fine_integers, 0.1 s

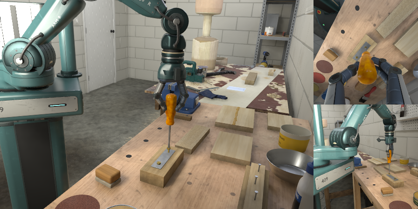R 291 413 185, 0 1 -100, 5 100 1, 19, tips 0 -17 121, 10 18 123, -10 16 122. Camera 890 145 417, -88 33 -33, 34 94 3
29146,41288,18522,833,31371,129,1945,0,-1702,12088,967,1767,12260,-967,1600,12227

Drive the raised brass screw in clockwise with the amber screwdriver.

29167,41176,18068,8810,30181,39,477,0,651,10920,967,-525,11279,-967,-167,11546
